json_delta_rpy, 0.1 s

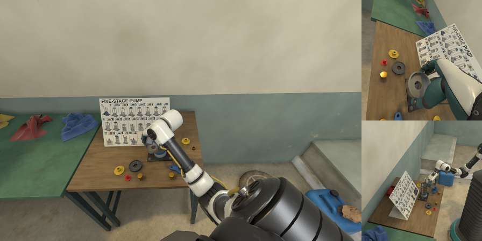R 494 -272 193, 1 0 -100, 96 26 0, 66, tips 14 7 124, 24 87 126, 6 88 125, -10 42 57, -22 42 51. Base. Head -42 41. Camera 55 -60 756, 57 -50 -65, -67 -75 0

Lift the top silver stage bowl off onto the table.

{"arm": {"position": {"x": -4.0, "y": 4.7, "z": -21.1}, "grip": 0.53, "ring": {"ring_x": -0.9, "ring_y": 1.4, "ring_z": -1.1}}}
